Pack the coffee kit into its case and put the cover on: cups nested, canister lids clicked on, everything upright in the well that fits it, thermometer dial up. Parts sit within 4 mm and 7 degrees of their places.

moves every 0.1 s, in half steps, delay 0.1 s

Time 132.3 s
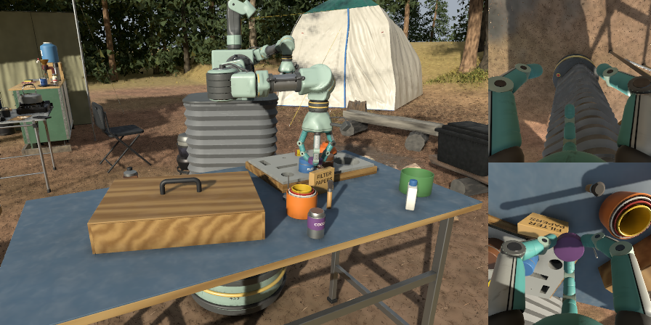C518 R551578494500600500406500465038t500472646i523513646m476513646e480521499 L557551741500600501596500472085t500551647i544474646m456475647e508510788

R437500375
R438498373499502498500
R437498375e491496502
R437498375e509502498
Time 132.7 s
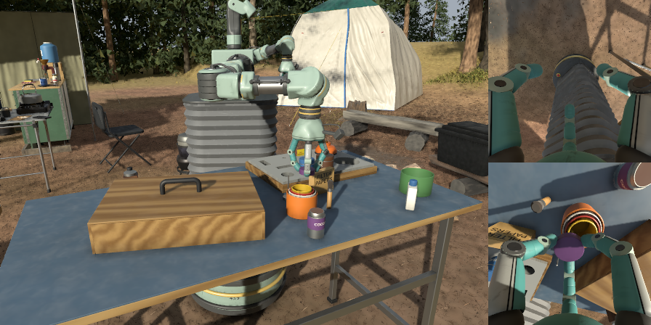C518 R541579472500600501406500465038t500472646i523513646m476513646e476520500 L557551741500600501596500472085t500551647i544474646m456475647e508510788

R440498378
R447500393
R455498414
R473498447
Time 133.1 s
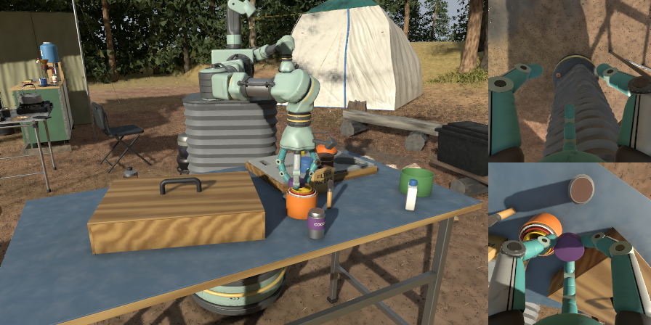C518 R532579454500600501406501466038t500472646i523513646m476513646e478520499 L557551741500600501596500472085t500551647i544474646m456475647e508509788

hold
hold
hold
hold
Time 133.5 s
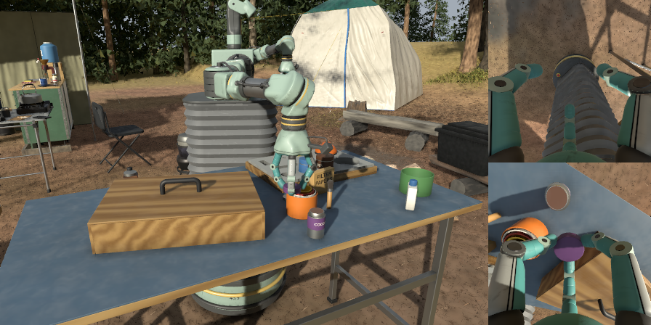C518 R528579447500600500406500466038t500472646i523513646m476513646e481519499 L557551741500600501596500472085t500551647i544474646m456475647e508509788

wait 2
R498496504
hold
R498494504
hold
